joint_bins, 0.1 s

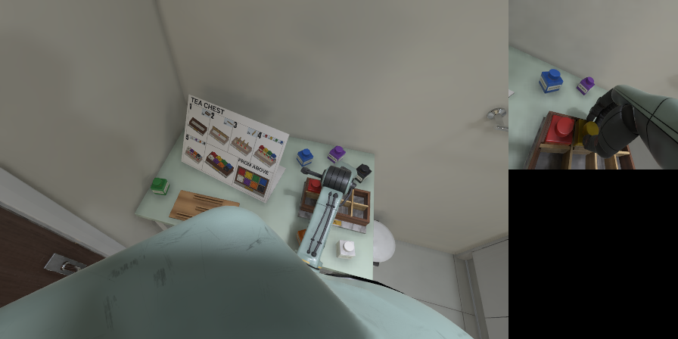R joints -37 7 102 -9 -72 13, 532 322 94, 3 1 -100, 91 40 3, 25, tips 19 34 148, 30 78 149, 8 79 150, -13 52 67. Torso joints 786. Base. Head 62 57. Camera 63 62 893, 26 48 -84, 88 -47 0

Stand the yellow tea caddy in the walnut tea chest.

128 128 127 128 129 128 24 128 128 128 128 128 128 128 128 128 128 128 128 128 128 128 128 128 128
